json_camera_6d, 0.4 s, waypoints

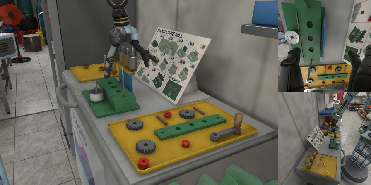R -48 -105 948, 10 88 46, 90 -28 34, 152, tips 0 -92 176, 30 125 157, 0 90 178, -30 122 160. Base. Camera 1286, 0 -92 -39
{"arm": {"position": [-0.048, -0.105, 0.948], "rotation": [-0.424, -0.378, 0.823, 0.900, -0.278, 0.336], "gripper": 0.152, "thumb": [0.000, -0.092, 0.176], "index": [0.030, 0.125, 0.157], "middle": [0.000, 0.090, 0.178], "ring": [-0.030, 0.122, 0.160]}, "base": [0.000, 0.000, 0.000]}

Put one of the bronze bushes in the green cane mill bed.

{"arm": {"position": [-0.063, -0.169, 0.956], "rotation": [-0.533, -0.351, 0.770, 0.842, -0.311, 0.441], "gripper": 0.130, "thumb": [0.000, -0.077, 0.176], "index": [0.030, 0.125, 0.156], "middle": [0.000, 0.074, 0.178], "ring": [-0.030, 0.125, 0.158]}, "base": [0.000, 0.000, 0.000]}
